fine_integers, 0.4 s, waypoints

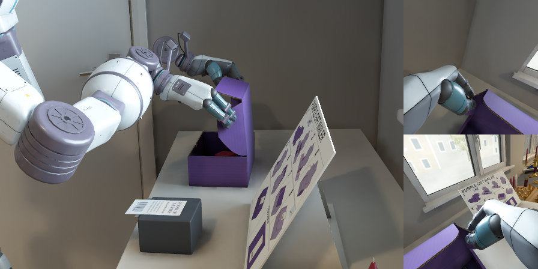R 674 155 192, 60 43 -68, 61 -79 3, 0, tips 22 49 153, 29 69 155, 6 67 154. L 683 422 194, 56 -47 -68, -67 -74 -4, 0, tips 22 -50 153, 30 -69 155, 6 -68 153. Base. Camera 809 -1230 543, -14 95 -27, 99 13 -4
67387,15494,19194,-25394,-8803,-11242,0,2223,4934,15291,2938,6870,15497,629,6708,15387,68287,42160,19444,24801,-9705,11092,0,2246,-4957,15260,2990,-6865,15480,626,-6822,15338,0,0,0

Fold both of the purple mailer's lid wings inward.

66292,18087,18361,-25235,-8940,-11635,26,2319,6182,14861,2941,5919,15084,636,6645,15303,67058,39504,18570,24673,-9855,11416,0,2370,-5997,14925,2983,-5822,15080,576,-6716,15234,-4,-13,-2
